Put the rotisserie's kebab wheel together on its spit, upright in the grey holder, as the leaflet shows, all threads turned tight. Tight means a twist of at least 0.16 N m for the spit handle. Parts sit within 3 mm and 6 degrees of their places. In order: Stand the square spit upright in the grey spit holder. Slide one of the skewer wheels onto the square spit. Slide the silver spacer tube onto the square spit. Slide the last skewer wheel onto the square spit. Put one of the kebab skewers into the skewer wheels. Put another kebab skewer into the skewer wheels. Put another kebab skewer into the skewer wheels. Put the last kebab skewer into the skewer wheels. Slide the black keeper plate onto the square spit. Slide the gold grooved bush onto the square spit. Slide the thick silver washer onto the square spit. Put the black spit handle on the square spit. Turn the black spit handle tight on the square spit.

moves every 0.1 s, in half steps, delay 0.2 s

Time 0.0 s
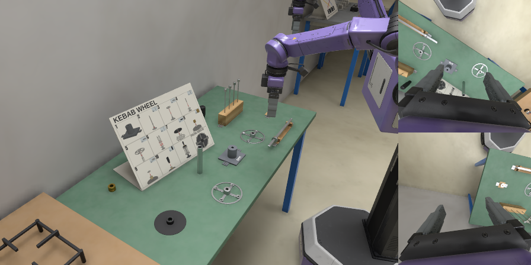C533 R625624687500600500479500402094e666553616 L562639504500600500479500402094e625559455

hold
R498498483
R492496459
R485496426
R478502400e500478420
R476514383e486482401
R474528375e481488397
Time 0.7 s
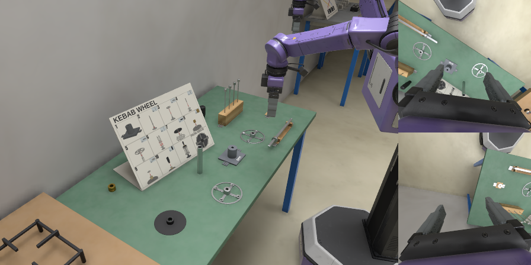C533 R623624681500600500479500402094e666552612 L562639505500600500479500402094e625559455

R476540379e485494404
R476548383
R483550405
R488552431
R493542461
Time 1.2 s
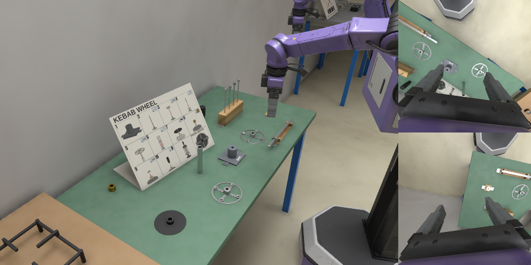C533 R618630658500600501479501402094e664549594 L562640504500600500479500402094e625559455

R497528481
hold
hold
hold
hold
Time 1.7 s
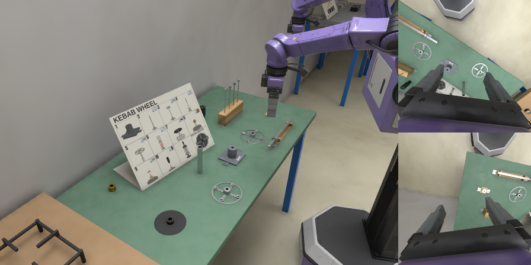C533 R617637651500600500479500402094e663550589 L562639504500600500479500402094e625559455

R500494500 L500494500
R501482502e497484499 L500482500e500482500
R501464502e497466499 L500464500e500464500
R500444500e499448498 L500446500e502448499
R500430500e504440498 L502430499e503440501
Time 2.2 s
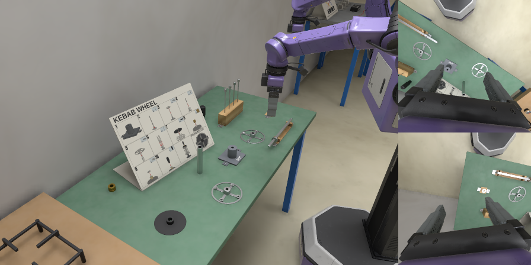C533 R617635651500600500479500402094e663549589 L562638504500600500479500402094e625558455

R500432500e504440498 L502432499e503438501
R500436500e502440499 L500434500e503440501
R502442499e500442500 L500440500e500442500
R500442500e500442500 L500442500e500442500
R500444500e500442500 L500444500e500442500
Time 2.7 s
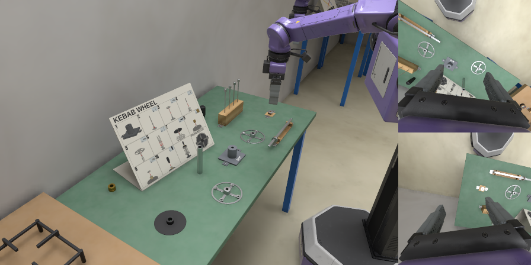C533 R617623651500600500479500402094e663539588 L562626504500600500479500402094e626548455

R500452500e496444502 L500452500e496444500
R500468500e495456503 L500468500e496458500
hold
R500494500
L500498500
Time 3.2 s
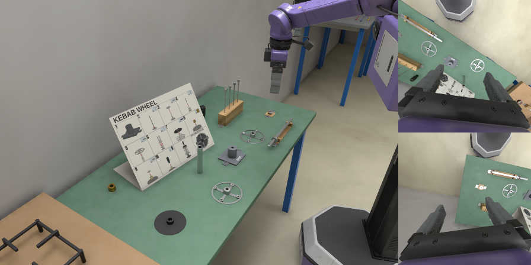C533 R617614651500600500479500402094e663528588 L562617504500600500479500402094e625537455

hold
hold
B500500502
B500500510
B500500523
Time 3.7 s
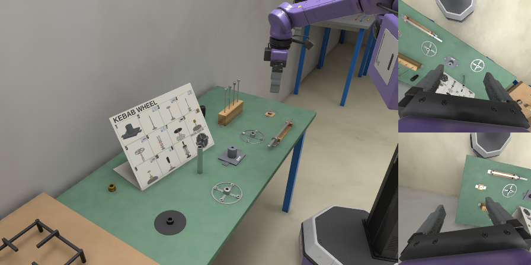C533 R617614651500600500479500402094e663527589 L562617504500600500479500402094e625536455

R498500496 B500500538
R497498495 L500500496 B500500551
L501500493 B500500562
R498498496 B500500570
B500500575
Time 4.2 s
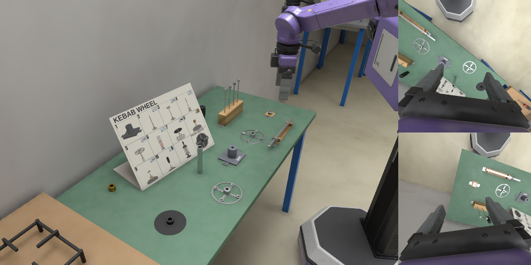C533 R602614641500600500491500400094e657527585 L566617488500600500491500400094e632536449

B500500578
B500500578
B500500576
B500500570
B500500562
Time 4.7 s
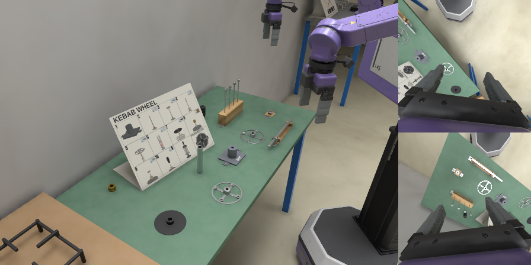C533 R575614610500600500518500402094e643527572 L581617454500600500519500402094e656536434

B500500551
B500500540
B500500526
R502500504 L497500504 B500500512
B504500502
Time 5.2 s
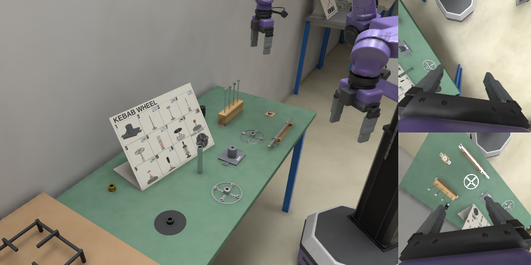C533 R561614585500600500537500407094e635527560 L597617432500600500537500407094e676536427

R501500506 B513500499
L496500502 B523500499
B533500499
R490504494 B542500499
B551500500
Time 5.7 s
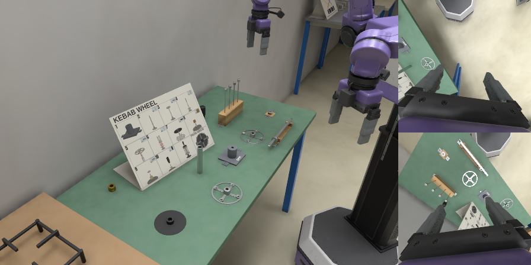C533 R556613582500600500538500407094e630527557 L593616430500600500538500408094e673536425

R496502497 B558500500
B563500500
B567500500
B570500500
B572500499
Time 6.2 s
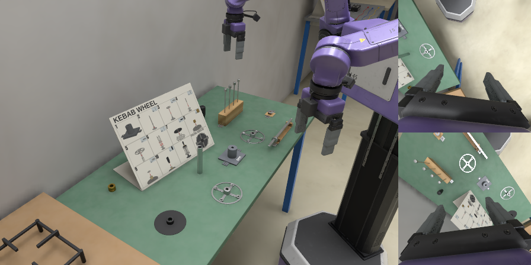C533 R529614571500600500538500407094e605527546 L566616419500600500538500407094e649536415

B572500499
B570500500
B567500500
B562500500
B556500500
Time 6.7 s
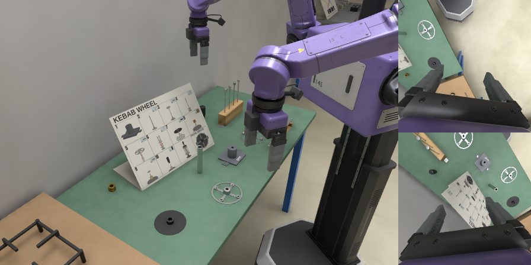C533 R494614557500600500538500407094e571527533 L531617405500600500538500407094e614536401

B549500500
B541500500
B532500500
B521500500
B511500500
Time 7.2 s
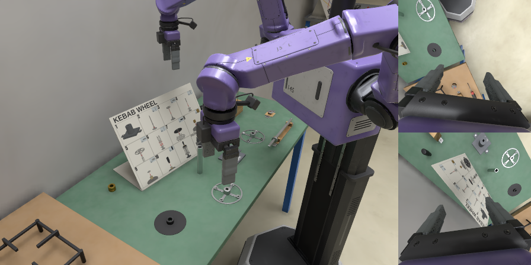C533 R470614547500600500538500407094e545527522 L507617395500600500538500407094e589536391

B503500497
B500500490
B499500480
R499500503 B500500469
L495502503 B500500459
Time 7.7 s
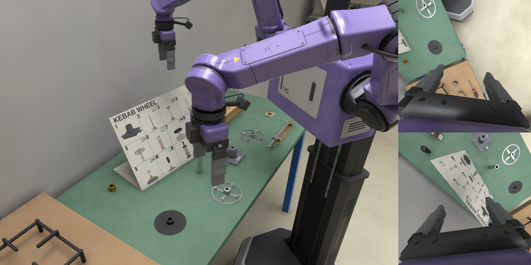C533 R468614548500600500536500407094e540527520 L502616395500600500536500407094e582536388

R497502504 B500500450
B500500442
R505498504 L502498504 B500500435
B500500429
L499498503 B500500424
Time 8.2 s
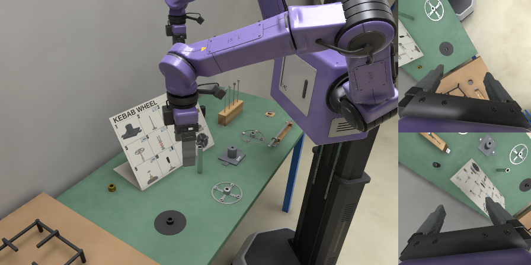C533 R480614570500600500520500402094e546527530 L487617414500600500520500402094e567536393

B500500420
B500500417
L501500502 B500500415
R503500501 B500500415
B500500417
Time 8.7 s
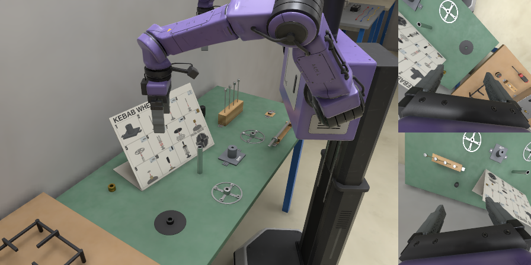C533 R508614602500600500492500400094e560527544 L471617449500600500492500400094e542536407

B500500419
B500500423
B500500428
B500500435
B500500442
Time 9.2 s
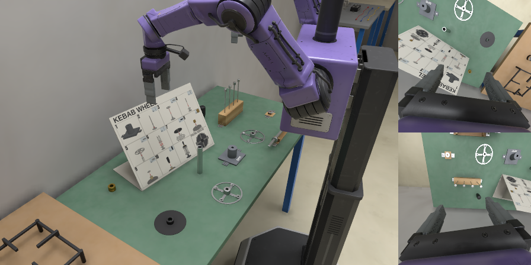C533 R545614625500600500463500407094e578527554 L466617489500600500463500407094e521536428

R499498498 B500500450
L498500496 B500500458
L498500496 B500500468
R496500497 B500500478
B500500489
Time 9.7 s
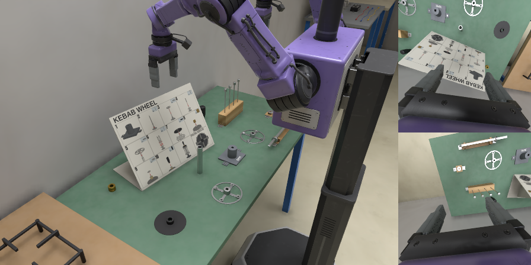C533 R572614633500600500446500416094e592527558 L468617515500600500446500416094e511536446

R496500497 L500500496
hold
hold
hold
hold
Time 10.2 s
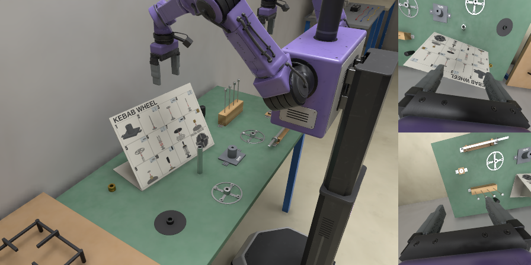C533 R575614634500600500444500417094e595527558 L469617518500600500444500417094e509536449

R503500496500498500460 L503498496
R508498468498492505460 L507496471500506500500
R517500439498482510460 L514492441500512500500
R524514414498472517487e546478441 L524488405500522500500
R527534406496462522500e527488440 L531486379500528500500
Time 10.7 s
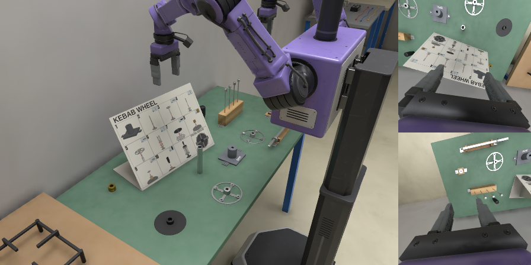C533 R576614632499600500446499416054e595526558 L469616517500600500443500418094e509535448

R524558413495458525500e511496460 L537490365500536500500
R518576424494454526500e507498487 L536502363500542500500e514546340
R513586436494454526500e512496514 L533528376499548498500e485594331
R513592439494454526500e524494537 L529556394497548499500e459642338
R513592439495454525500e527494551 L520588423497546499500e442662375
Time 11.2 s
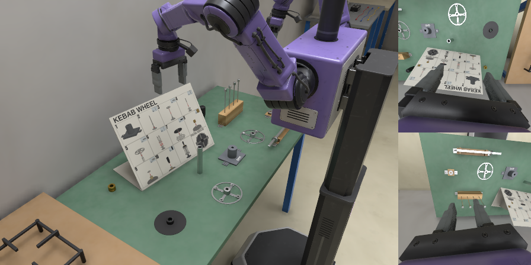C533 R580622616485599495469490405040e600524549 L475615494500600501427500431094e514536426

R513590436495454525500e520500562 L510608451498538501500e441658416
R516590437495452525500e515504574 L506606477498528501500e450630454
R517590439495452525500e523510590 L502588490498520501500e464596476
R516590441495452528500e539516606 L501556497
R517590439495454528500e551524620 L502530499
